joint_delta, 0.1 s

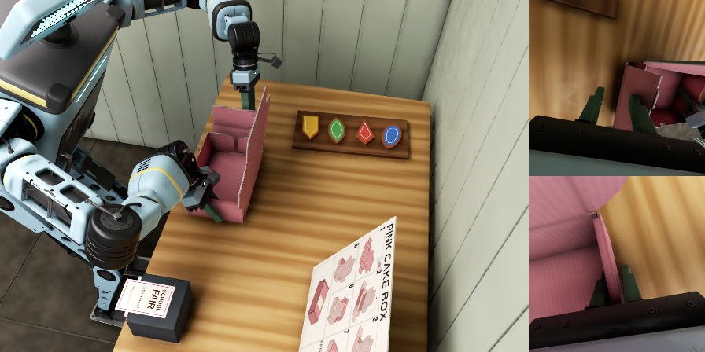R joints 109 28 -109 119 43 -83 102, 478 -107 26, 51 -7 -86, -4 -100 6, 17. L joints 99 56 -75 113 88 -72 53, 490 203 116, 13 -37 -92, -5 -93 37, 40. Torso joints 411. Base. Camera 759 -856 1118, -13 63 -77, 98 20 -1

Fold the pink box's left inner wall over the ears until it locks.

R494490491491482487515499 L539433476504456446586501 T499 B500500500
